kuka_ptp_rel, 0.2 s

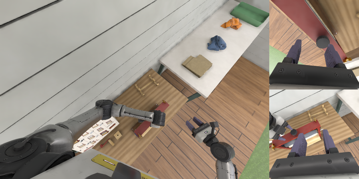R joints -27 38 9 127 72 -48 140, 359 -293 492, 60 61 -52, 71 -70 0, 44. L joints 32 4 -80 95 32 -96 4, 300 -95 355, -1 0 -100, 98 21 -1, 62. Torso joints 719. Base. Camera 213 19 1102, 34 13 -93, 35 -94 0

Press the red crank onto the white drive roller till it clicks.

R: PTP_REL {A1 0.02, A2 -0.09, A3 -0.11, A4 0.03, A5 -0.12, A6 0.02, A7 0.05}
L: PTP_REL {A1 -0.02, A2 0.12, A3 -0.01, A4 0.12, A5 0.00, A6 -0.04, A7 0.01}
SET_base({forward -35.7, left 17.9, turn_left -3.35})
